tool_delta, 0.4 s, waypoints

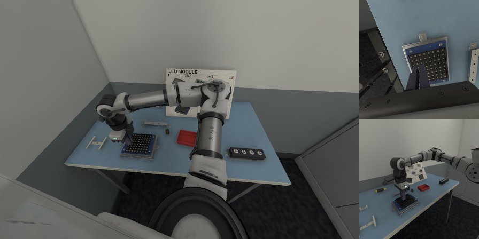R -245 493 323, 0 100 1, 8 -1 100, 5. Base. Camera 579, 0 72 69, 100 0 0

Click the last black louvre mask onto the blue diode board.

R501479452500500500540 B500500500
